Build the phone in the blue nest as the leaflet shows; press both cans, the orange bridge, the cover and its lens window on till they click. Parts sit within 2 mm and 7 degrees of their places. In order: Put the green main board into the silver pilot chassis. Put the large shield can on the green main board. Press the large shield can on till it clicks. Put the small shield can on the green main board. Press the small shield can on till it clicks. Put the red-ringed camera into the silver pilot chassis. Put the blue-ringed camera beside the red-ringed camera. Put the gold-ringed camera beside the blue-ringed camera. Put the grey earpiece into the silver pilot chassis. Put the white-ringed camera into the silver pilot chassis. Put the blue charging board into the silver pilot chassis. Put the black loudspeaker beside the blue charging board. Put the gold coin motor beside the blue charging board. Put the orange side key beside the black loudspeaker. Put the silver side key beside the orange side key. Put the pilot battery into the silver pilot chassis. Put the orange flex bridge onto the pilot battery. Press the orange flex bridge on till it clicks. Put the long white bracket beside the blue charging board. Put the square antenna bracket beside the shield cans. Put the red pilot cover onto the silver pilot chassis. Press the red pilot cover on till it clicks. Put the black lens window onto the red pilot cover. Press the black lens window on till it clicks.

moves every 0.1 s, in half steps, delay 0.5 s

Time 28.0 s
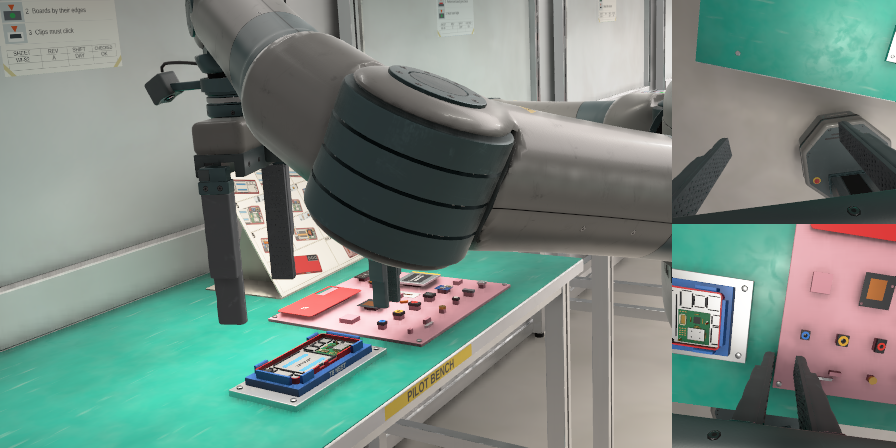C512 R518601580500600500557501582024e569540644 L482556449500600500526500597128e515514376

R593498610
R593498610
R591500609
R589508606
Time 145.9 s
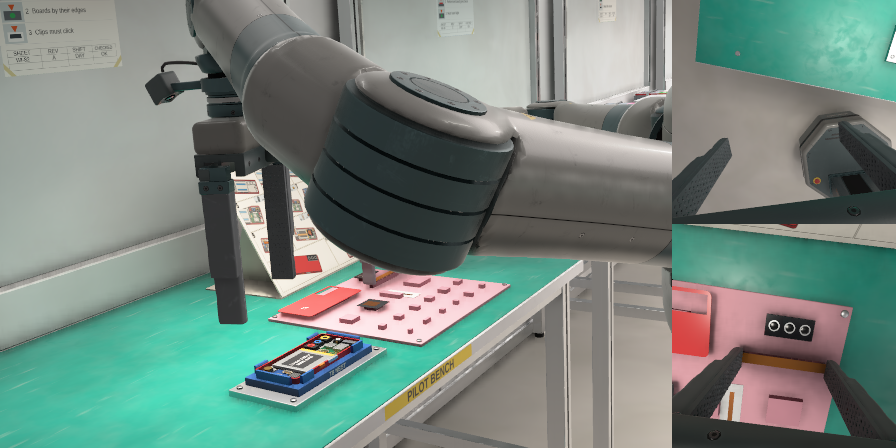C512 R518612655500600500557500582097e603545659 L482556450500600500526500597128e514515376

R464488368
R462496365
R463498363
R463498363e419500465
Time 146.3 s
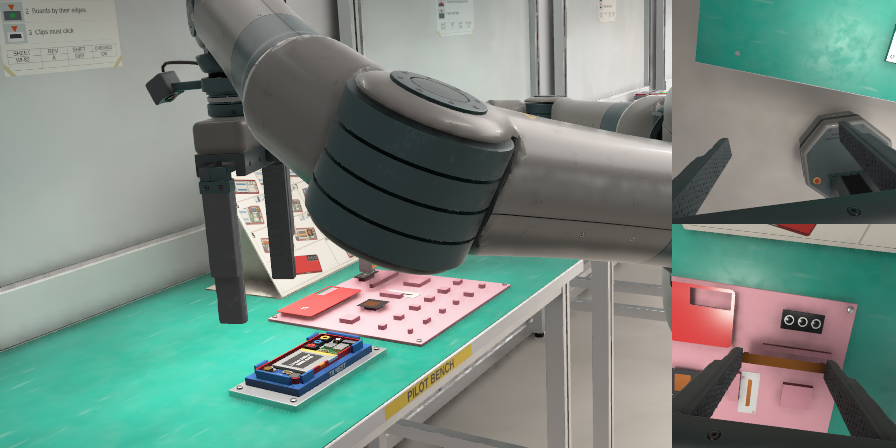C512 R516603649500600500557500582097e601543659 L482556450500600500526500597128e514515376

R463498363498500501500e414496459
R463498363
R462498362
R460498363
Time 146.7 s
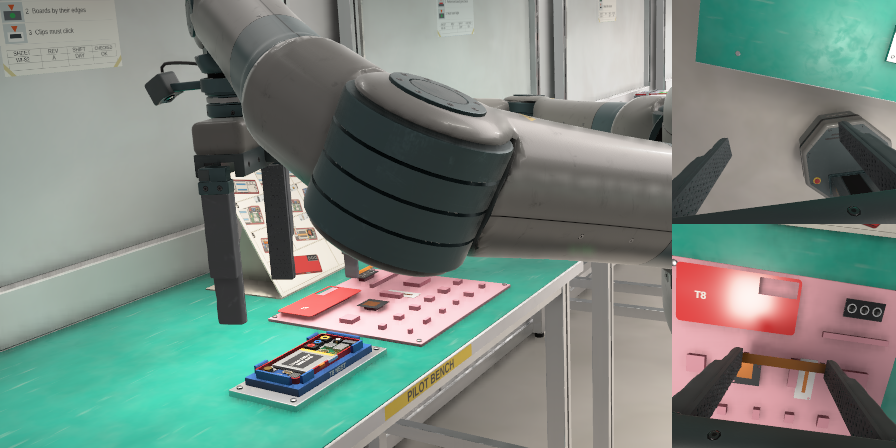C512 R509601627500600501557499582097e591541656 L481556450500600500526500597128e514515376

R462498365
R462498365
R463498366e408498422
R462498365e410494418
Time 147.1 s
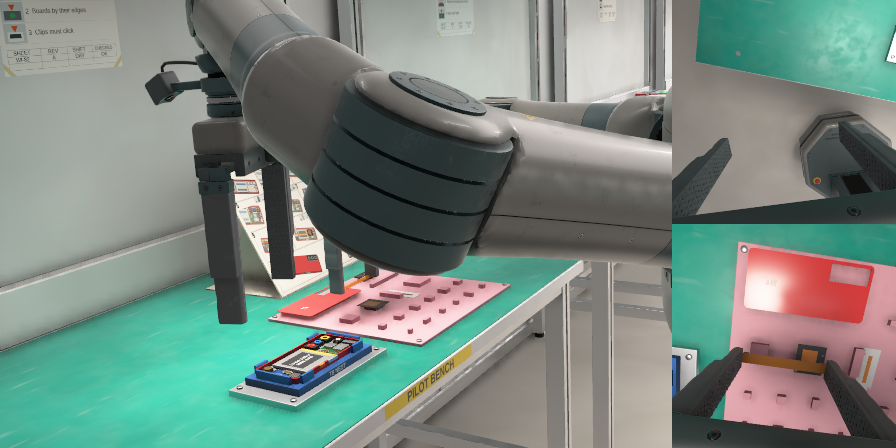C512 R503601604500600501557499582097e577541649 L481556450500600500526500597128e514515376

R462498365
R462498365
R464504371
R467510381
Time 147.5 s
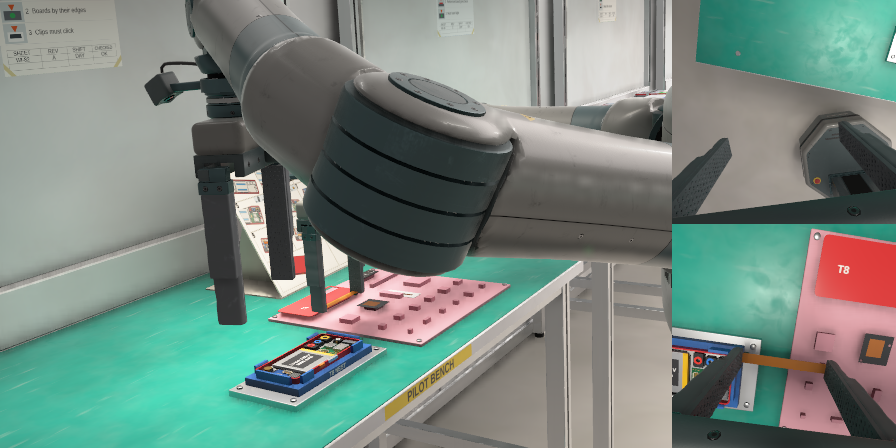C512 R496601582500600500557500582097e561542639 L481556450500600500526500597128e514515376

R476522409
R486528440
R493524472
R500514490
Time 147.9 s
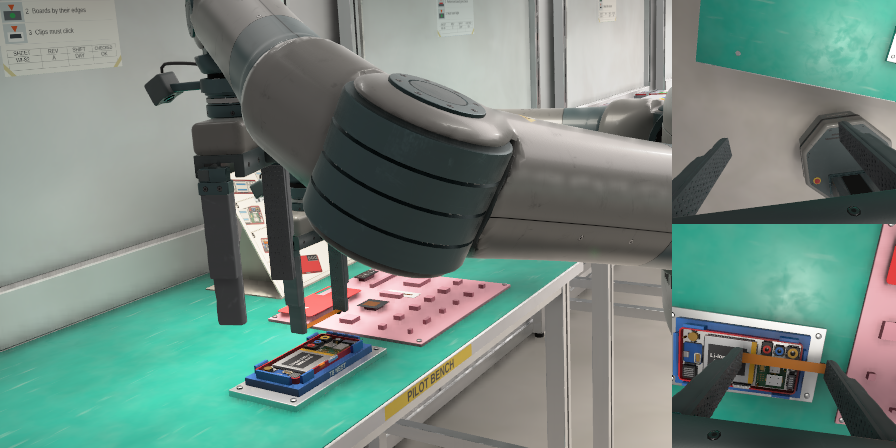C512 R489601559501600500557499582097e546541624 L481556449500600500526500597128e514515376

hold
hold
hold
hold
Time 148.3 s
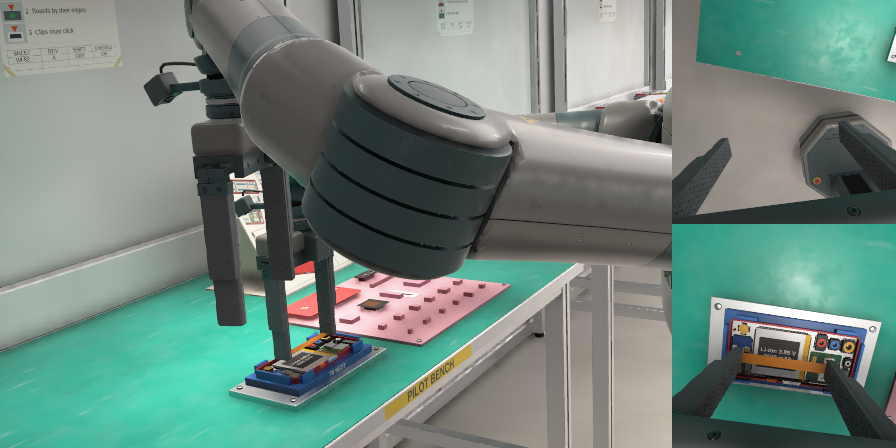C512 R485605544500600500557499582097e537543611 L481556449500600500526500597128e514515376

hold
R502498503
R504498505
hold
R502498503
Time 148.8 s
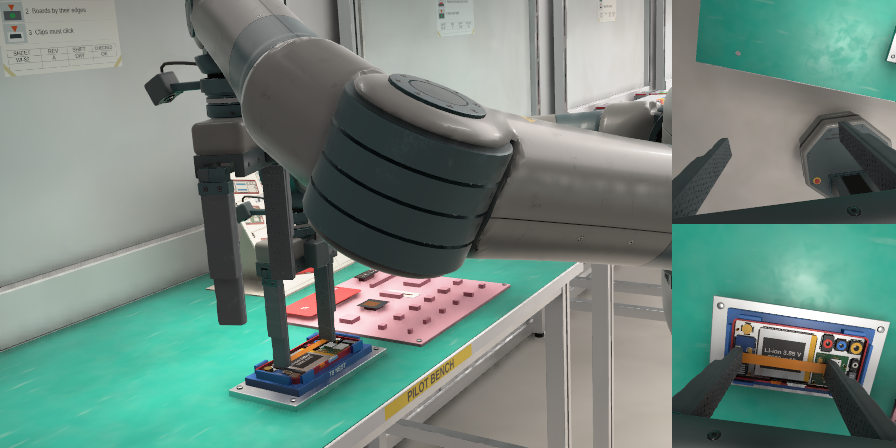C512 R484606543500600500557500582097e536544610 L481556449500600500526500597128e515515376

hold
hold
R501504502
R501510502500498500500
R501514502
